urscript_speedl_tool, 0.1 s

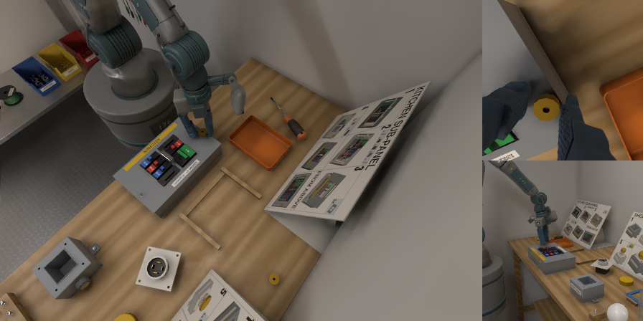R -101 627 419, 7 99 -12, 99 -6 11, 33. Base. Camera 713, 0 89 45, 100 1 0

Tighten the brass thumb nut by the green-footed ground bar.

speedl(in_tool([0.025, 0.005, -0.006, -0.26, 0.27, -1.90]), a=5)
rq_move(160)
set_base([0.000, 0.000, 0.00])
